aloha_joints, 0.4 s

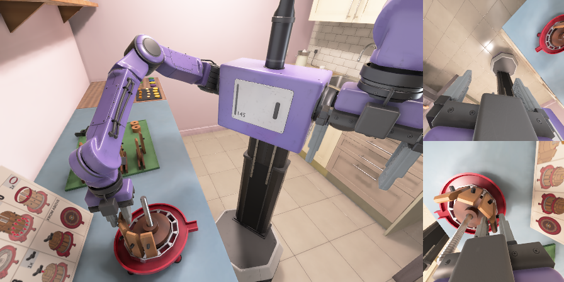R joints 118 14 35 74 -24 -70 2, 597 -155 1001, 0 0 -100, 77 -64 0, 25. L joints 152 61 60 114 -8 -130 96, 389 260 1267, 0 0 -100, 0 -100 0, 94. Torso joints 830. Base. Camera 710 216 1468, -68 -48 -56, -59 81 2
[2.655, 1.063, 1.049, 1.982, -0.133, -2.262, 1.673, 1.00, 2.066, 0.240, 0.605, 1.284, -0.413, -1.230, 0.029, 0.27, 0.830, 0.000, 0.000, 0.000]

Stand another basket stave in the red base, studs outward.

[2.656, 1.060, 1.049, 1.979, -0.130, -2.263, 1.674, 1.00, 2.211, 0.287, 0.575, 1.386, -0.354, -1.278, 0.219, 0.27, 0.828, 0.000, 0.000, 0.000]
